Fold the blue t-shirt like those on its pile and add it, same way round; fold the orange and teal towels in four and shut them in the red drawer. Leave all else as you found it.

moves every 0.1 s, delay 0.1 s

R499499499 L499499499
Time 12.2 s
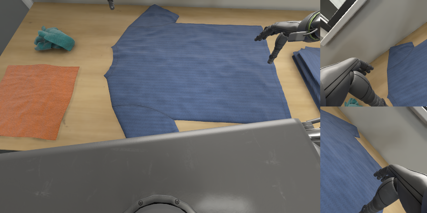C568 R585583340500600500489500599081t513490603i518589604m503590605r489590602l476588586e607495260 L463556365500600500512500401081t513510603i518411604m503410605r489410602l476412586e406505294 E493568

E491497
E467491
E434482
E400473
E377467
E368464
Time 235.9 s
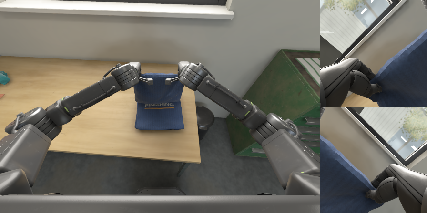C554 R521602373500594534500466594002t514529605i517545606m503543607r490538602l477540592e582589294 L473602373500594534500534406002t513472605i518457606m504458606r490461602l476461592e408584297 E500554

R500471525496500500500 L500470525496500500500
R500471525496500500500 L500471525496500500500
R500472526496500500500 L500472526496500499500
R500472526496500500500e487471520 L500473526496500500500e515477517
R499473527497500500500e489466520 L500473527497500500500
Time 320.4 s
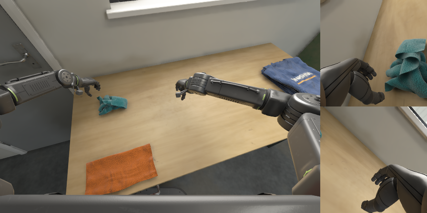C554 R524627366498600507473493596049t513508605i518571605m503571605r490571602l477573592e593570298 L406636379492600504447500415040t512487605i518435605m503434606r489433603l477433592e389560292 E500554

L500502500500501499500
L499507500500502499500
L499514501499504498500
L498519501499506498500
L499522501499507498500
L499524500500506498500
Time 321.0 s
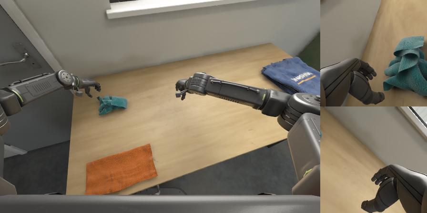C554 R524627366498600507473493596049t513508605i518571605m503571605r490571602l477573592e593570298 L406640380494600504444500417040t512487605i518435605m503434606r489433603l477433592e391564293 E500554

L500525500500505499500
L501524499500504499500
L501521499500503500500
L501516498
L501510498
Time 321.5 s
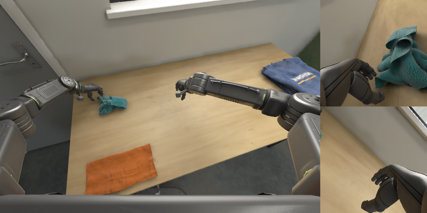C554 R524627366498600507473493596049t513508605i518571605m503571605r490571602l477573592e593570298 L406650380496600503438500421040t512487605i518435605m503434606r489433603l477433592e399574295 E500554

hold
hold
hold
L501498499500501500500
hold
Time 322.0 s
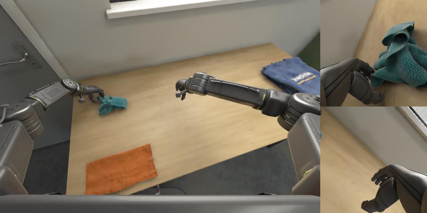C554 R524627366498600507473493596049t513508605i518571605m503571605r490571602l477573592e593570298 L406653380496600503438500422040t512487605i518435605m503434606r489433603l477433592e401576296 E500554

hold
hold
hold
Lt500494500i500505500m500506500r500505500l500506500
hold
Li500505500m500506500r500506500l500506500
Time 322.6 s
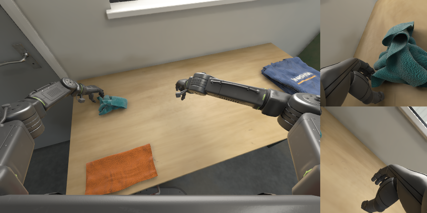C554 R524627366498600507473493596049t513508605i518571605m503571605r490571602l477573592e593570298 L406653380496600503437500422035t512485605i518437605m503437606r489436603l476436592e401576296 E500554

Lt500495500i500505500m500506500r500506500l500506500
Lt500495500i500505500m500506500r500506500l500505500
Li500505500m500506500r500506500l501505500
Lt500495500i500505500m500506500r500506500l501505500
Lt500495500i500505500m500506500r500506500l500505500
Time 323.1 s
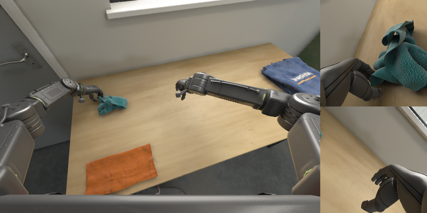C554 R524627366498600507473493596049t513508605i518571605m503571605r490571602l477573592e593570298 L406653380496600503437500422020t512478605i518445605m503446606r489445603l477444592e401576296 E500554

Lt500495500i500505500m500506500r500506500l500505500
Lt500495500i500505500m500506500r500506499l500505500
Lt500495500i500505500m500506499r500506499l500505500
Lt500494500i500505500m500506499r500506500l500505500
Lt500494500i500505500m500506500r500505500l500505500
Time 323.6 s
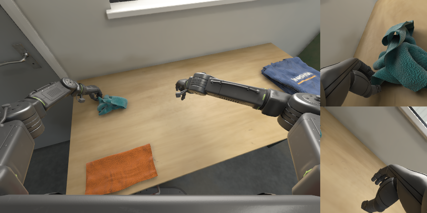C554 R524627366498600507473493596049t513508605i518571605m503571605r490571602l477573592e593570298 L406653380496600503437500422004t513470605i518452605m503456605r489454602l477452592e401576296 E500554

Lt500494500i500505500m500505500r500505500l500505500
Lt500494500i500506500m500504500r500505500l500505500
Lt500491499i500507498r500504500l500505500
Lt501488496i499507498m500504498
Lt503472489i498514494m501509495
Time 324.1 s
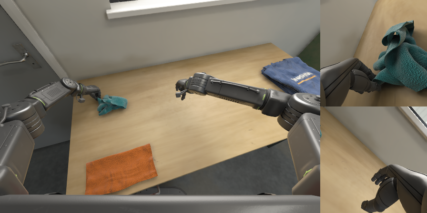C554 R524627366498600507473493596049t513508605i518571605m503571605r490571602l477573592e593570298 L406653380496600503437500422000t512469607i518457606m503458607r489461602l476459592e401576296 E500554

Lt505459479i497520490m502513492
Lt506456476i497523488m502513492
hold
hold
hold
hold
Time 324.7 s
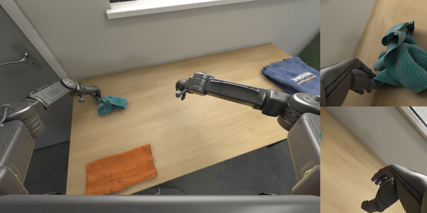C554 R524627366498600507473493596049t513508605i518571605m503571605r490571602l477573592e593570298 L406653380496600503437500422000t512465605i519455606m504459606r489462602l476460592e401576296 E500554

hold
hold
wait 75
Rt500499500m500501500
R503498498501499503500t500495500i500505500m500505500r500505500l501502500 L501495498501499500500
R506497498502497506500 L501489497502499499500
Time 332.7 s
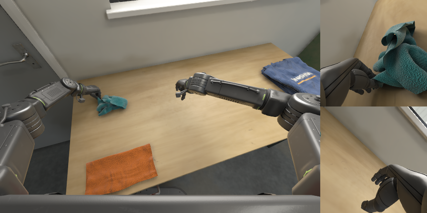C554 R524627366498600507473493596050t513508605i518571605m503571605r490572602l477573592e593570298 L406653380496600503437500422000t510462605i519457606m503459607r489462602l476460592e401576296 E500554

R511495496503495510500t500496500l501502500 L503476495503498499500e477481490
R515492494503493513500l500502499 L504464492503498498500
R518491492504492515500 L506455489503497498500
R520491492504492515500 L508452487503498497500
R520491492503492515500 L510451487504498496500
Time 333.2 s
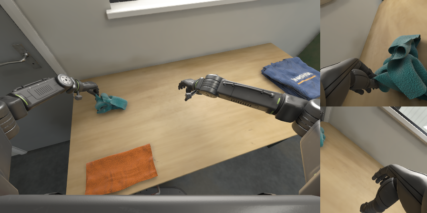C554 R528625365482598510467484593059t513503605i518575605m503575605r490576602l478574592e600570292 L407642378498600507440504420000t510463605i519457606m503459607r489462602l476460592e392568292 E500554

R520492493502491514500l499503499 L512451488505498494500
R519492493501491513500 L515451490506498494500e480473481
R519492493501491512500 L519451491507498493500e483475482
R519493492500492511500 L522453492506498493500e487476486
R519493493501493511500 L525454492506498494500
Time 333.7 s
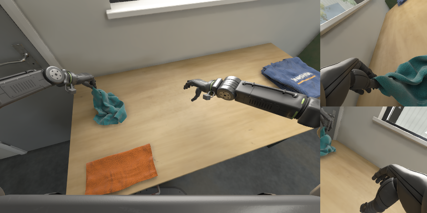C554 R535621362464593509459476588059t513503605i518575605m503575605r490576602l477575592e608565285 L412623375504599515443515420000t511463605i519457606m503459606r489462602l476460592e382557284 E500554

R519494495501494510500 L526455493505499494500
R518493495501494509500 L528456493505499495500
R516494494501494509500e506516485 L529456494505499494500
R514493493501494509500e505519484 L530457494505499495500
R513494493501494509500 L530457494505499495500
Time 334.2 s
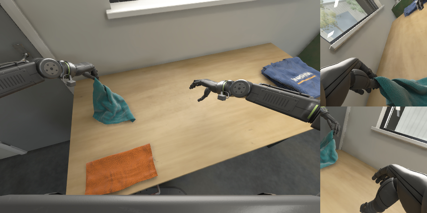C554 R541619360452587506455469584059t513503605i518575605m503575605r490576602l477575592e612564280 L423605373512597522446525420000t511463605i519457606m504459606r489462602l476460592e378548279 E500554

R513494493501493509500 L530458493505499495500
R512495494500493509500 L531459493505499495500
R511495494500493509500 L532460493506499495500
R510495494500493509500 L533461493506499495500
R509495494500493509500 L534461493507499495500
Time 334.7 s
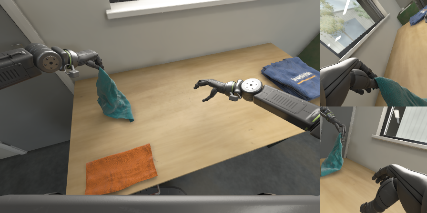C554 R546617357441581501452463580059t513503605i518575605m503575605r490576602l477575592e613571274 L435588371517594529449534421000t511462605i519457606m504459606r489462602l476460592e377543277 E500554

R508496494500492509500 L536463492507499495500
R508496495499493508500 L537464492507499495500e504491506
R507497495499493508500 L538466492507499495500
R507497495499493508500e493513501 L539466492507499495500
R506498495499493508500e492515502 L540467492507499496500
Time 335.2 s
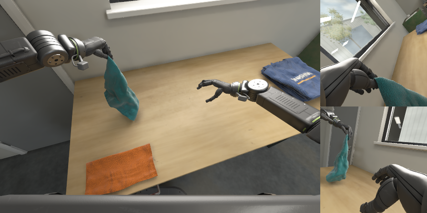C554 R549615355432573494449458575059t513503605i518575605m503575605r490576602l477575592e612575273 L450574369523590538453544424000t511463605i518457606m504459606r489462602l476460592e378540279 E500554

R506497495499493508500e492514502 L540468493506499496500
R506497496499494507500e491513503 L540469493506499496500
R505497495499494507500 L541469493506499496500
R505498496499494507500 L542470493506499496500
R504498495499494507500 L542471493506499496500
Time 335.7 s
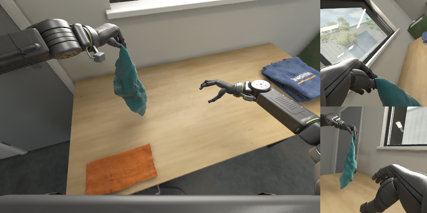C554 R551614354426566487447454571059t513503605i518575605m503575605r490576602l477575592e609580273 L466562366526585546456553427000t511463605i518457606m504459606r489462602l476460592e382538285 E500554

R504498496500494507500e490512506 L542472493506499496500
R503498496500494507500e489512506 L542472493506499496500
R503498496499494506500e489511506 L542472492506499496500
R503498496499494506500e489508507 L542472492506499497500
R502498496499495505500e491505507 L536477493506499497500
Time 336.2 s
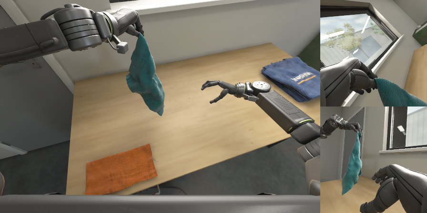C554 R552613352421558480446449567059t513503605i518575605m503575605r490576602l477575592e606584275 L483550364530580552460560431000t511463605i518458606m504459606r489462602l476460592e390536294 E500554

R501499497499496504500e493503507 L529481495
L518489496503500498500
hold
R499499498 L502497498
hold
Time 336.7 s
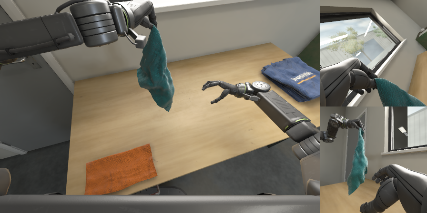C554 R553613352420555476445447565059t513503605i518575605m503575605r490576602l477575592e604585277 L492544363531577556462564433000t511463605i518458606m504459606r489462602l476460592e397534300 E500554

hold
hold
hold
hold
hold
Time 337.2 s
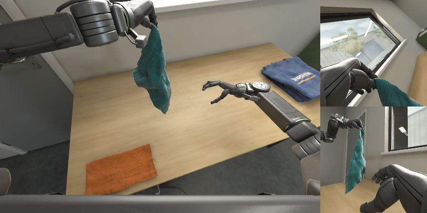C554 R553613351420555476445447565059t513503605i518575605m503575605r490576602l477575592e604585277 L492544363531576556462564434000t511463605i518458606m504459606r489462602l476460592e397534300 E500554

R499499499 L498500498
L497500498
hold
hold
hold
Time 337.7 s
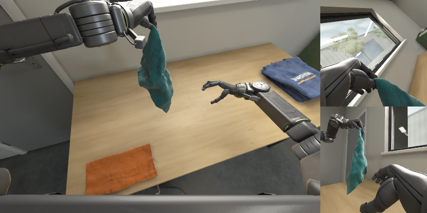C554 R553613351420555476445447565059t513503605i518575605m503575605r490576602l477575592e604585277 L492544363531576556462564434000t511463605i518458606m504459606r489462602l476460592e397534300 E500554

R499499499
hold
hold
hold
hold
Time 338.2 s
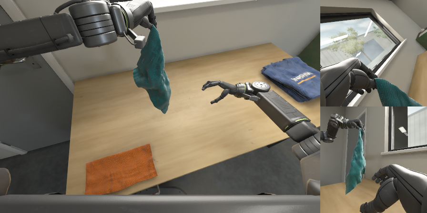C554 R553613352420555476445447565059t513503605i518575605m503575605r490576602l477575592e604585277 L492544363531576556462564434000t511463605i518458606m504459606r489462602l476460592e397534300 E500554

hold
hold
hold
hold
hold
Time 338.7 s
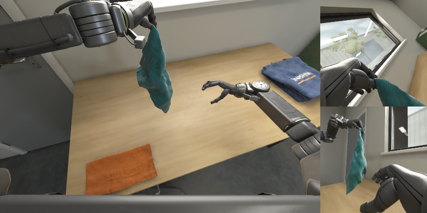C554 R553613352420555476445447565059t513503605i518575605m503575605r490576602l477575592e604585277 L492544363531576556462564434000t511463605i518458606m504459606r489462602l476460592e397534300 E500554

hold
hold
hold
hold
hold
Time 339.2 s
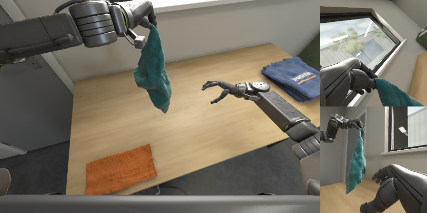C554 R553613352420555476445447565059t513503605i518575605m503575605r490576602l477575592e604585277 L492544363531576556462564434000t511463605i518458606m504459606r489462602l476460592e397534300 E500554

hold
hold
hold
hold
hold
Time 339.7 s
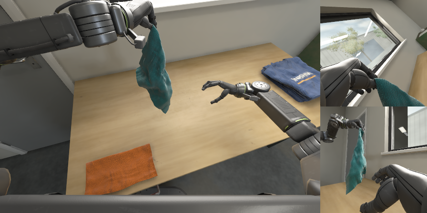C554 R553613352420555476445447565059t513503605i518575605m503575605r490576602l477575592e604585277 L492544363531576556462564434000t511463605i518458606m504459606r489462602l476460592e397534300 E500554

hold
hold
hold
hold
hold
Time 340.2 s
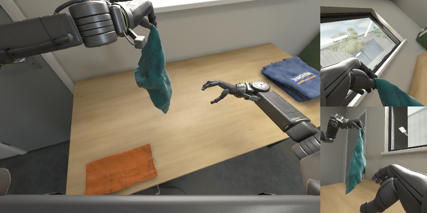C554 R553613352420555476445447565059t513503605i518575605m503575605r490576602l477575592e604585277 L492544363531576556462564434000t511463605i518458606m504459606r489462602l476460592e397534300 E500554

hold
hold
hold
hold
hold
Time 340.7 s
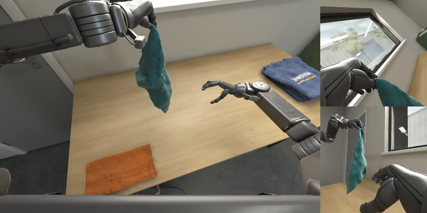C554 R553613352420555476445447565059t513503605i518575605m503575605r490576602l477575592e604585277 L492544363531576556462564434000t511463605i518458606m504459606r489462602l476460592e397534300 E500554

hold
hold
hold
hold
R499499499 L499499499500503500500
R498499500 L499499498500506500500
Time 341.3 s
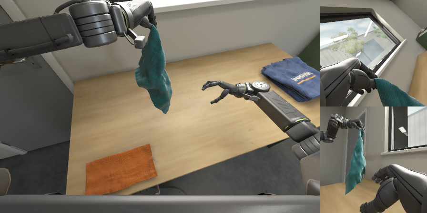C554 R553613352420555476445447565059t513503605i518575605m503575605r490576602l477575592e604585277 L492544363532576556462564434000t511463605i518458606m504459606r489462602l476460592e397534300 E500554

R497499502500501500500 L498499497500511501500
R496499503 L498500496499515501500
R496499503499502500500 L497499496499518501500
R496499503 L498499495499519501500e491488489
R497499504499502500500 L498499495499519501500
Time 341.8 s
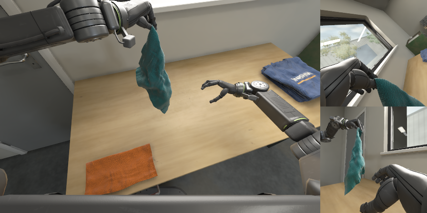C554 R552613353419555477446448566059t513503605i518575605m503575605r490576602l477575592e603585277 L492545362539578549450563441000t510462605i518458606m504459606r489462602l476460592e394534297 E500554

R497499504499502500500 L498499495499519501500
R497499504499502500500 L498498496499519501500
R497499504499502500500 L497497497500518500500e501480494
R496499504 L497496498500518500500
R496499504499502499500 L498497497500518500500
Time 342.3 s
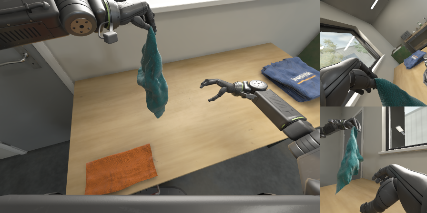C554 R551613355419554478448449568059t513503605i518575605m503575605r490576602l477575592e602586278 L492545360549579536435561455000t510462605i518458606m503459606r489462602l476460592e392525293 E500554

R496499504 L499499496500519501500
R496499504499502500500 L499499495500520501500t508462477
R497499503499502500500 L499499494500520501500
R497499503499502500500 L499498494499520500500
R497499503e495504503 L499498494499520500500
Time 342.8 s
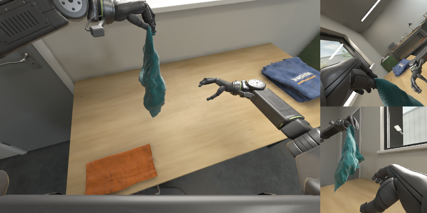C554 R550613357418554479449450570059t513503605i518575605m503575605r490576602l477575592e602586279 L491545359555580523425560472000t510462605i518458606m503459606r489462602l476460592e393537297 E500554

R496499503499501500500e493505503 L499498495499520501500
R496499504498502500500e493505503 L499499496500520501500
R497499504 L499499496500520501500
R497499504499502499500 L500499495499520501500
R497499503 L500499495499519501500
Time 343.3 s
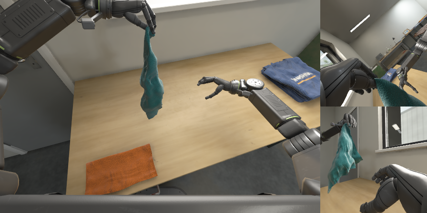C554 R548613359418554480451452572059t513503605i518575605m503575605r490576602l477575592e600587280 L491544357558581506419558493000t510462605i518458605m503459607r489462602l476460592e399544302 E500554

R497499503499501500500 L500499496499517501500
R497499502499501500500 L500499497500513501500
R498499501 L499499497500509500500
hold
hold
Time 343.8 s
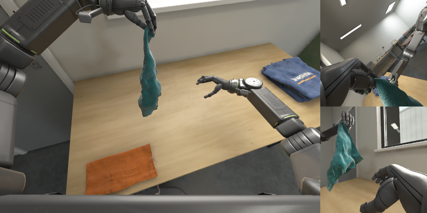C554 R547613360418554481451453573059t513503605i518575605m503575605r490576602l477575592e599587281 L491544355557582494419558509000t510462605i518458605m503459607r489462602l476460592e406546306 E500554

hold
hold
hold
hold
hold
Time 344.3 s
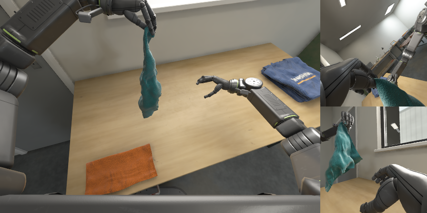C554 R547613360418554481451453574059t513503605i518575605m503575605r490576602l477575592e599587281 L491544355557582493419558510000t510462605i518458605m503459607r489462602l476460592e406546307 E500554

hold
hold
hold
hold
hold
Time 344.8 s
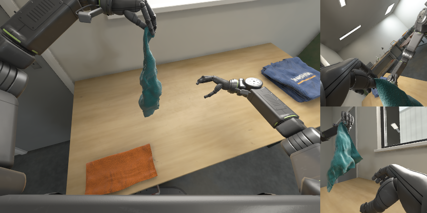C554 R547613360418554481451453573059t513503605i518575605m503575605r490576602l477575592e599587281 L491544355557582493419558510000t510462605i518458605m503459607r489462602l476460592e406546307 E500554

hold
hold
hold
hold
hold
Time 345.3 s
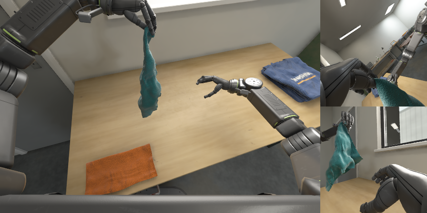C554 R547613360418554481451453573059t513503605i518575605m503575605r490576602l477575592e599587281 L491544355557582493419558510000t510462605i518458605m503459607r489462602l476460592e406546307 E500554

hold
hold
hold
hold
hold
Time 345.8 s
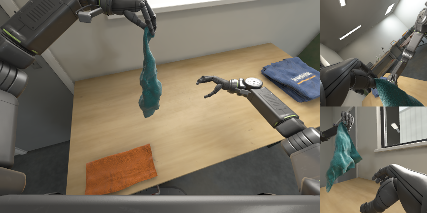C554 R547613360418554481451453573059t513503605i518575605m503575605r490576602l477575592e599587281 L491544355557582493419558510000t510462605i518458605m503459607r489462602l476460592e406546307 E500554

hold
hold
hold
hold
hold
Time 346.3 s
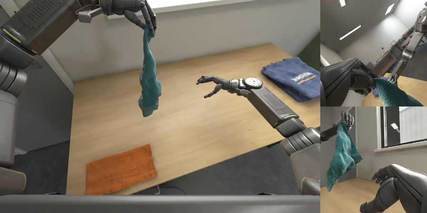C554 R547613360418554481451453573059t513503605i518575605m503575605r490576602l477575592e599587281 L491544355557582493419558510000t510462605i518458605m503459607r489462602l476460592e406546307 E500554

hold
hold
hold
hold
hold
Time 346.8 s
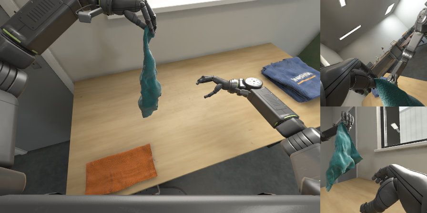C554 R547613360418554481451453573059t513503605i518575605m503575605r490576602l477575592e599587281 L491544355557582493419558510000t510462605i518458605m503459607r489462602l476460592e406546307 E500554

hold
hold
hold
hold
hold
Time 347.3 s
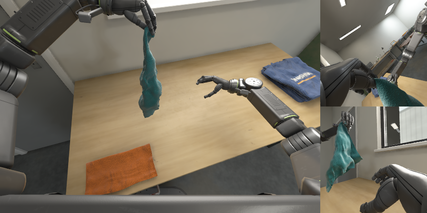C554 R547613360418554481451453573059t513503605i518575605m503575605r490576602l477575592e599587281 L491544355557582493419558510000t510462605i518458605m503459607r489462602l476460592e406546307 E500554

hold
B500493505
B500482513
B500469522
L506499499500500501500 B499458529
B499449536
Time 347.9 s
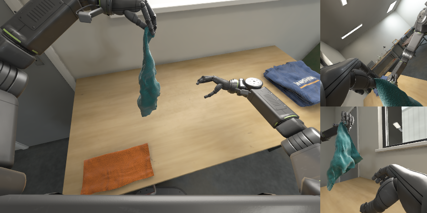C554 R548613360418554481451453573059t513503605i518575605m503575605r490576602l477575592e600587280 L492544355558581493419558510000t510462605i518458605m503459607r489462602l476460592e407546308 E500554

B500443540
B501441542
B501441542
B501444540
B500450536
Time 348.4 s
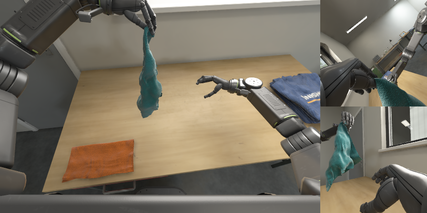C554 R547613360418554481451453573059t513503605i518575605m503575605r490576602l477575592e597587280 L491544356557582493419557510000t510462605i518458605m503459606r489462602l476460592e404546308 E500554

B500459530
B500470522
B500482513
L496500499
hold
